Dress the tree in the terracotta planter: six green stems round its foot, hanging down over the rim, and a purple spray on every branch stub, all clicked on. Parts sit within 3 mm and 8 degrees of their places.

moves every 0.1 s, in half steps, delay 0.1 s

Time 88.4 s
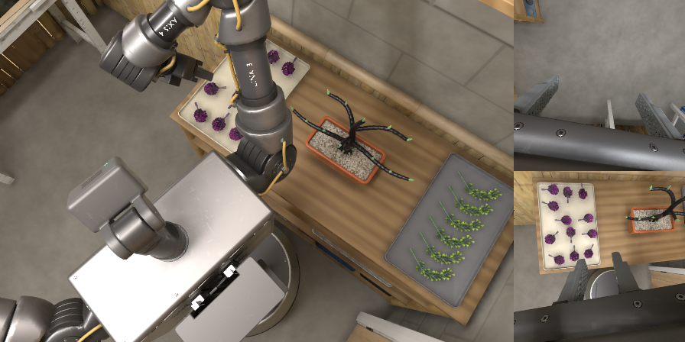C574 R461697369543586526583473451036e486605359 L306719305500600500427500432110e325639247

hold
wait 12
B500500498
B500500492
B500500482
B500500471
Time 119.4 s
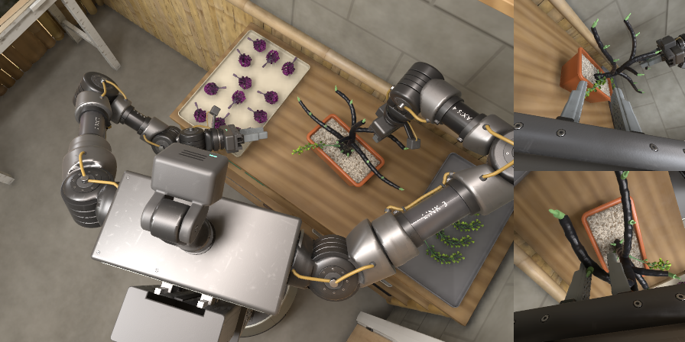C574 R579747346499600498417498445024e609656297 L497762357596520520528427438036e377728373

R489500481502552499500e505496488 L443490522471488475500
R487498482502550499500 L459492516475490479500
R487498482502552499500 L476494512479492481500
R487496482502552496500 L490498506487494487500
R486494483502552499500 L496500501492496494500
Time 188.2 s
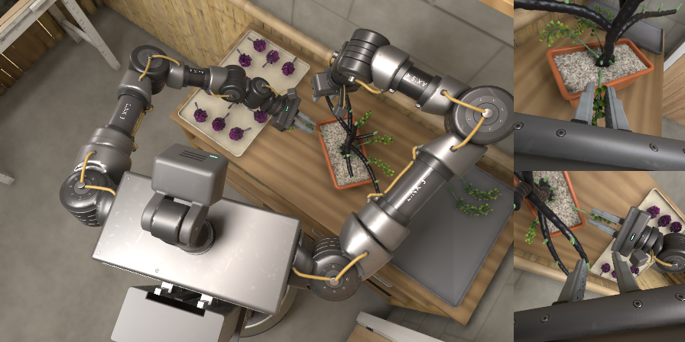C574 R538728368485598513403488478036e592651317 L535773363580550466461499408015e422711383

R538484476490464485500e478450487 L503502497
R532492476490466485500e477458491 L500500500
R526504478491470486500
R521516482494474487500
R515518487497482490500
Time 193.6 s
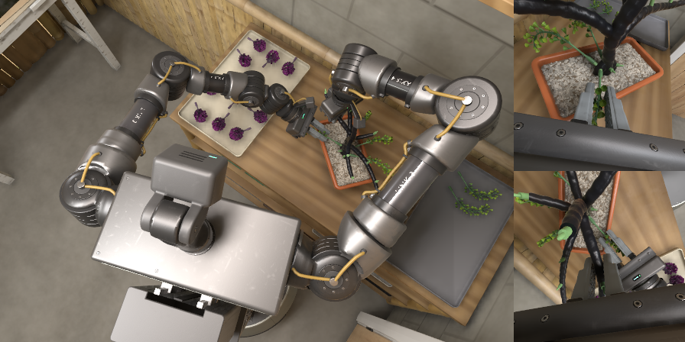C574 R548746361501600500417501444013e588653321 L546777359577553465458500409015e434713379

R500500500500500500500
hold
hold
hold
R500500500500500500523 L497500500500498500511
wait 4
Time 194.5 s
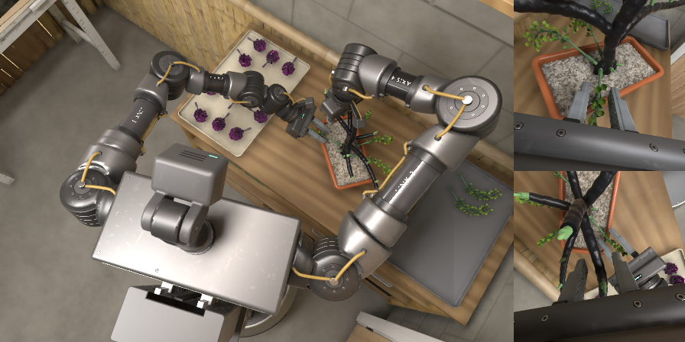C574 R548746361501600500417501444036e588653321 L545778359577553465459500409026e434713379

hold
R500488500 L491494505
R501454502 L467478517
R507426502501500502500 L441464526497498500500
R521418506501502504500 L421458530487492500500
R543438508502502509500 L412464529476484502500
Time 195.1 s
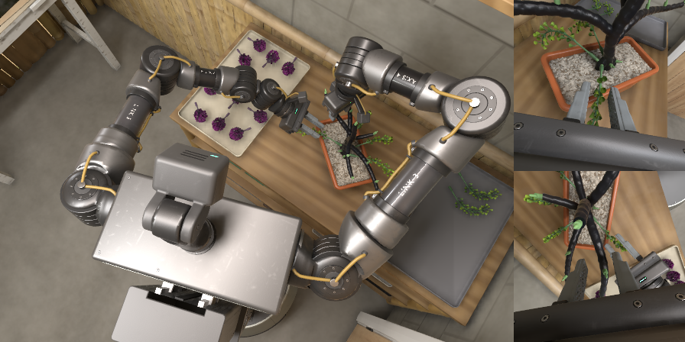C574 R549737361500600501417500444036e588649319 L538773362578553466460499408026e428711381

R573480512505502512500 L414472528470478502500
R597520510509502514491 L416480524467476501509
R609546505509502514500e569544445 L414480522466474503500
R607552497508502509500 L410478520464474501500
R601554486508502506500 L403472521466474500500
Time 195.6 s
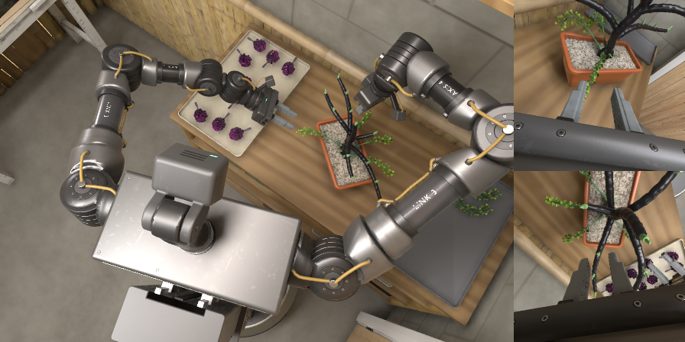C574 R569737363490599506416495445027e600651307 L518767369583546469479475406035e403711384

R596558477505502503500 L396470522466474500500e382496481
R595562470504504502500 L394466526466474500500
R593562464503504497500e546558449 L394464526467474501500
R592566457502504496500e543558446 L391462529466474500500
R587564451501504494500 L395460528467476501500
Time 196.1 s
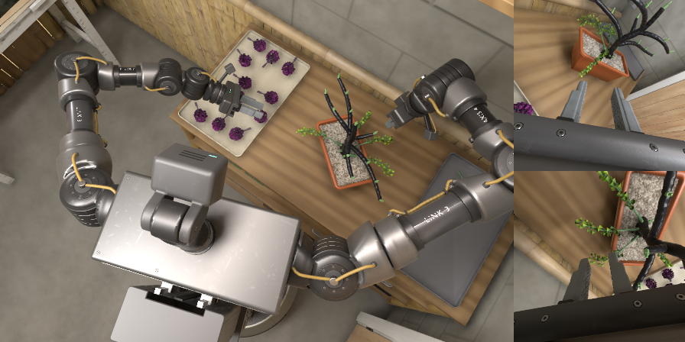C574 R592751357488599510415495447027e612663294 L492759375589538477499449414035e374711379

R584564448499504493500e532550447 L408466527469478500500
R583564446499506493500e529550447 L430472522472480500500
R585564442498506491500 L457482517474482501500
R586564441495506491500 L479488510480486501500
R585564439495506491500e517542457 L493496504
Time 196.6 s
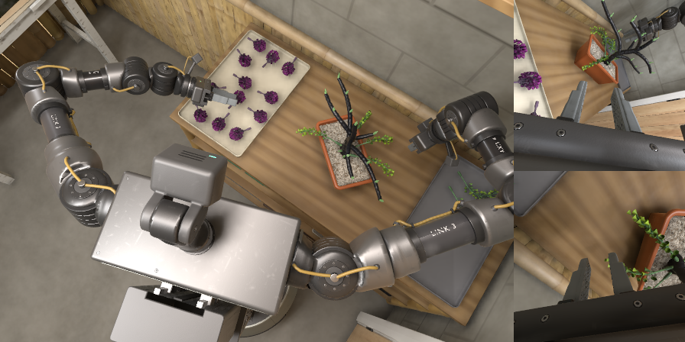C574 R612766344494599509413499451027e620675282 L475752380593534484514430430035e354707370

R585564442494506492500e515542462
R586562444494508492500
R587560445492508494500 L500500500
R590562448493508495500e504538489
R588562452492508496500e501540502
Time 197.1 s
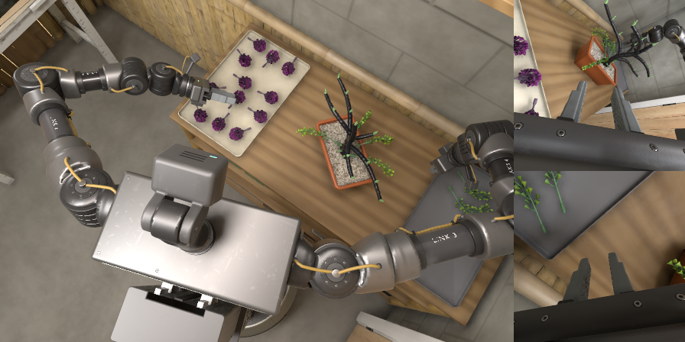C574 R632782331500600504410501456027e623684275 L474752380593534485515428432035e353707369

R583560459493508498500
R572558468493506498500
R557554478494504499500
R537544488 L500500500
R519526495500502500500
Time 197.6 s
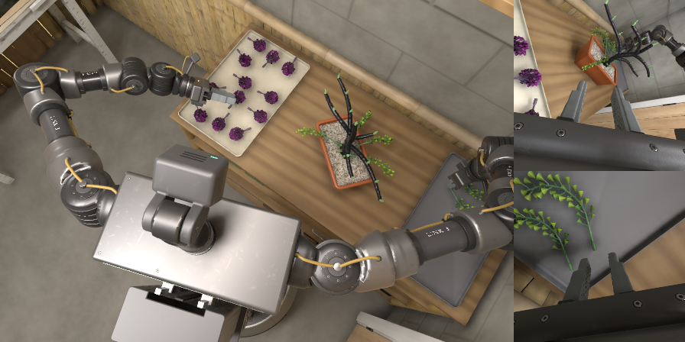C574 R650796323500600498408500460027e622693279 L474752380593534485515428432035e353707369

hold
hold
hold
R500514500
R500532500
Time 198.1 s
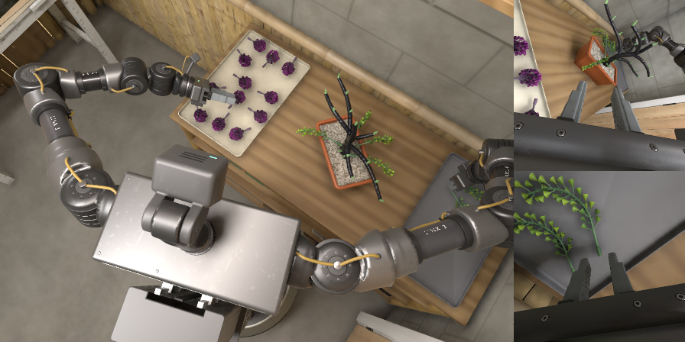C574 R651798322500600498408500461027e621695280 L474752380593534485515428432035e353707369

R499540498
R500534500
R500526500
R500522500
R500518500
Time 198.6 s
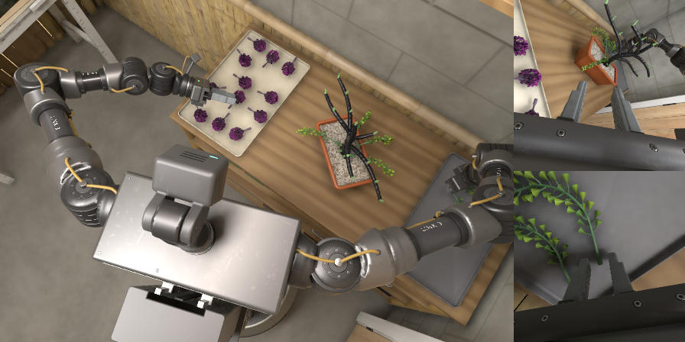C574 R651805322500600498408500461027e620700283 L474752380593534485515428432035e353707369

R500516500
hold
hold
hold
R500500500500500500473
hold
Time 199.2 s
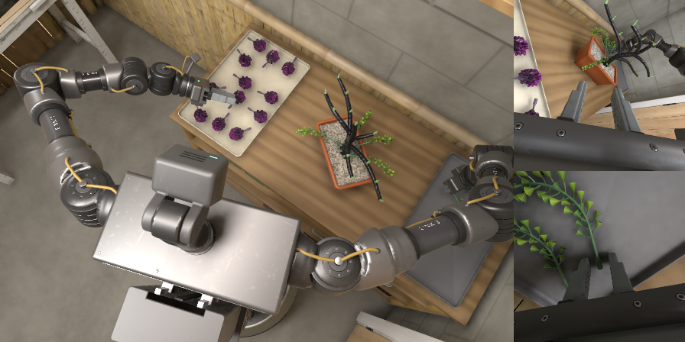C574 R651808322500600498408500461027e620702284 L474752380593534485515428432035e353707369

hold
hold
hold
hold
R499486498
R499464498
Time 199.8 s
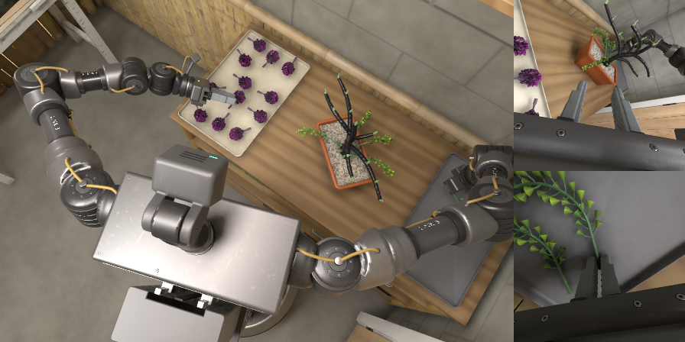C574 R651808322500600498408500461007e620702284 L474752380593534485515428432035e353707369

R488438507503504503500
R467420517506510510500
R446412529510516518500
R430414535512522521500
R420416541514526523500
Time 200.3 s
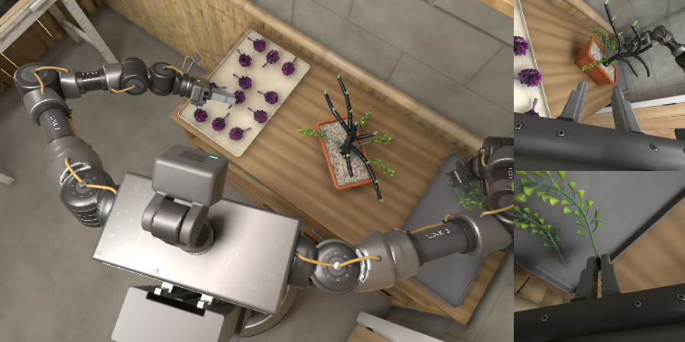C574 R646794325495600502406496466007e622694278 L474752380593534485515428432035e353707369

R414416541513528525500
R413416539513530525500
R413416539512530524500
R414418538511530522500e506478466
R411414538510530521500
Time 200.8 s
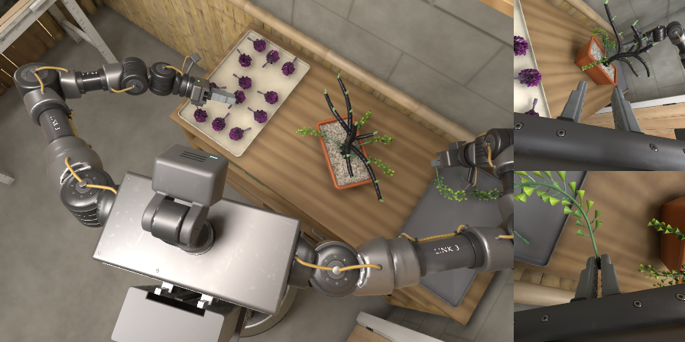C574 R625772335478596517403480489007e624688267 L474752380593534485515428432035e353707369

R413414536508532519500
R413416533505532519500
R416416531504532517500
R416416531503532516500
R417416528502534514500
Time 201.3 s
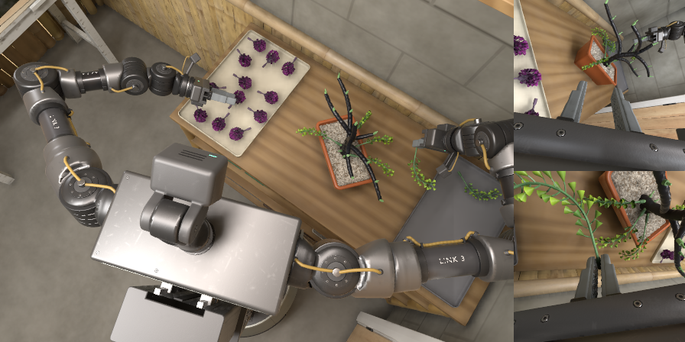C574 R604752344471591530407466513007e625683262 L474752380593534485515428432035e353707369

R415418527500534513500
R412418526499534514500e494468521
R411420525497534513500
R410422523495536512500
R404426523495536512500
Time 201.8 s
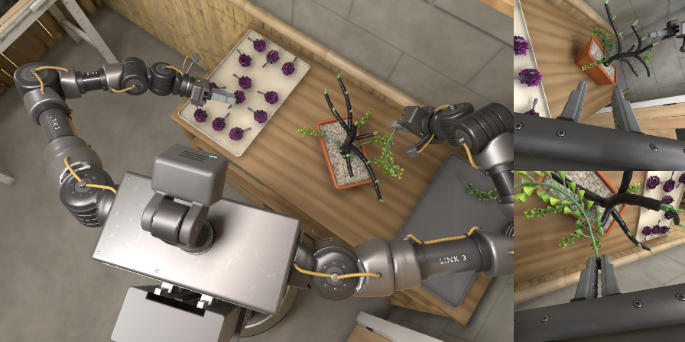C574 R584732350471588538418457538007e624677265 L474752381593534485515428432035e353707369

R401436522492538512500
R399446522492538512500
R396458525490540513500
R390474527490540513500e461450590
R389496530492538515500e453456594
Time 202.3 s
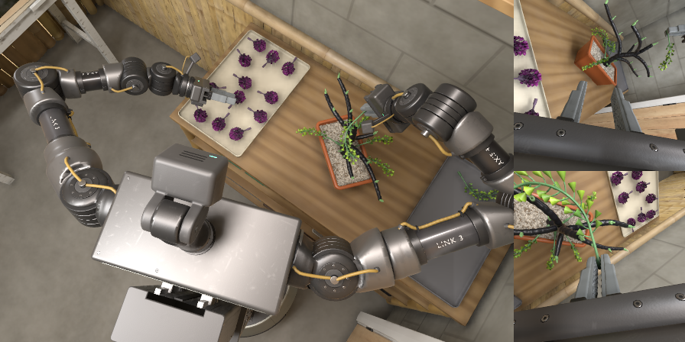C574 R560719355475588541439453564007e619667280 L474752380593534485515428432035e353707369

R391518531494538515500
R394538532496536517500
R400556534500534516500
R409566534503530516500
R415576535506528516500
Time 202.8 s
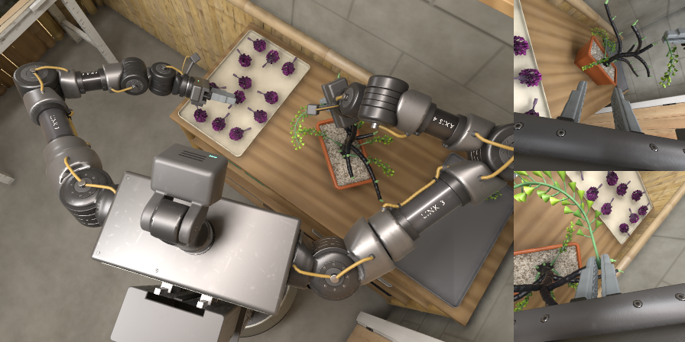C574 R534726363477586545466450580007e607662304 L474752380593534485515428432035e353707369

R423582536507526515500
R427588538509526514500e443560582
R433590538512526514500
R436592538514526514500
R443588535516528516500
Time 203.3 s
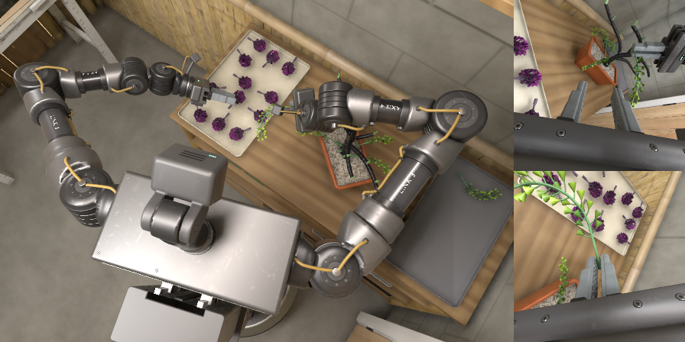C574 R516746372478580555490442581007e592674326 L474752381593534485515428432035e353707369

R452582533516530516500
R466564525512528514500
R479544518509526511500
R491522511506518508500
R498508504504510505500
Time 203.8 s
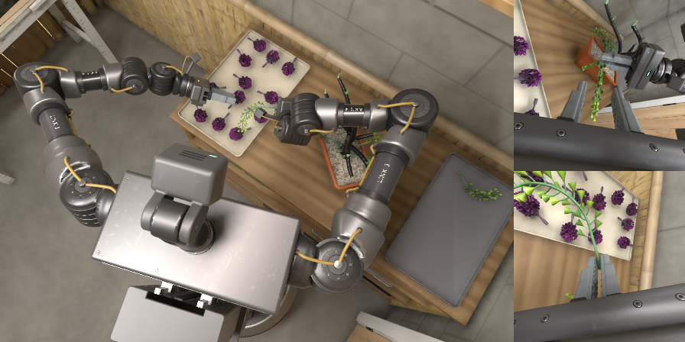C574 R507761378482573566513435575007e579693336 L474752381593534485515428432035e353707369

hold
R503500500
hold
L504502499
L526510497
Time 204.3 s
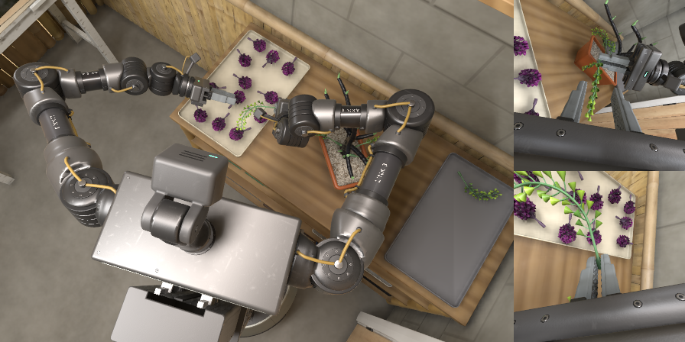C574 R506763379484571568518434573007e578694337 L474752380593534485515428432035e353707369

L552518493
L566522492
L565520493
L555518494
L545516494500500500500e544512518
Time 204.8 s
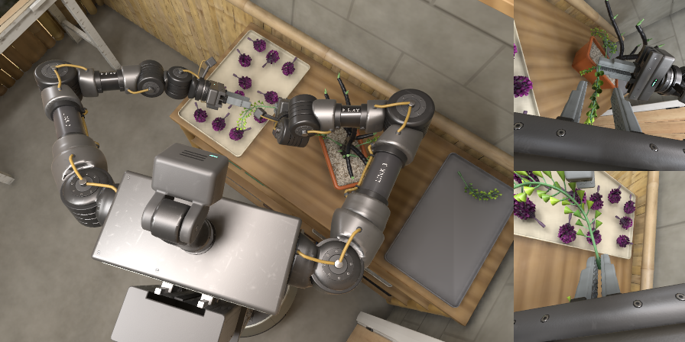C574 R506763379484571568518434573007e578694337 L487756379593534485515428432035e362711373

L537514495
L532512494
L527508495
L520506496
L513504497
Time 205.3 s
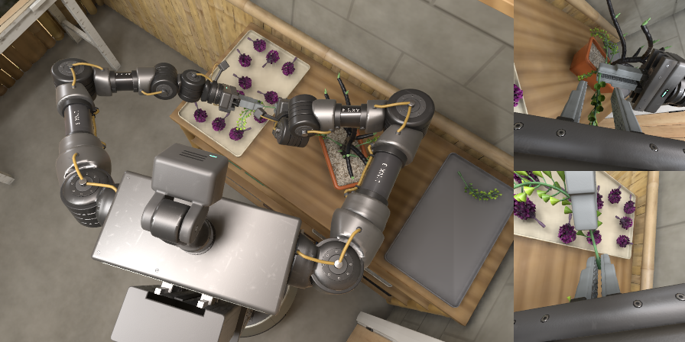C574 R506763379484571568518434573007e578694337 L495759378593534485515428432035e371714376

hold
hold
L500500500500500500493
hold
L499500498500500500493
L499500498500500500493
